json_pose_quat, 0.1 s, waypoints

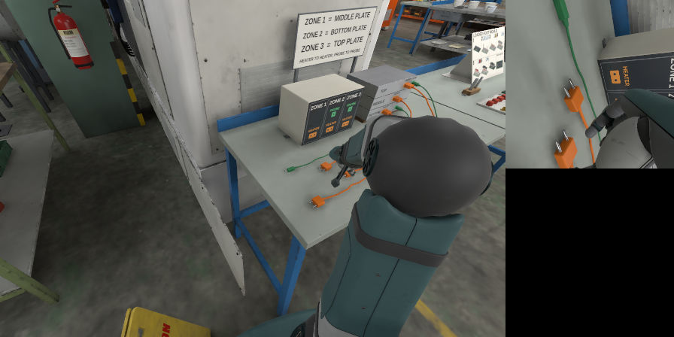R 505 -318 47, 5 -60 -80, 100 10 -2, 28, tips 15 17 124, 15 77 125, 6 44 74. Base. Head -15 42. Camera 21 151 575, 72 -19 -67, -26 -97 0
{"arm": {"position": [0.505, -0.318, 0.047], "rotation": [0.231, 0.635, 0.703, -0.220], "gripper": 0.028, "thumb": [0.015, 0.017, 0.124], "index": [0.015, 0.077, 0.125], "middle": [0.006, 0.044, 0.074]}, "base": [0.000, 0.000, 0.000], "head": [-0.263, 0.733]}

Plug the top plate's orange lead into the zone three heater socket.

{"arm": {"position": [0.515, -0.331, 0.026], "rotation": [0.227, 0.635, 0.704, -0.223], "thumb": [0.015, 0.017, 0.125], "index": [0.015, 0.076, 0.125], "middle": [0.007, 0.044, 0.073]}, "head": [-0.262, 0.730]}
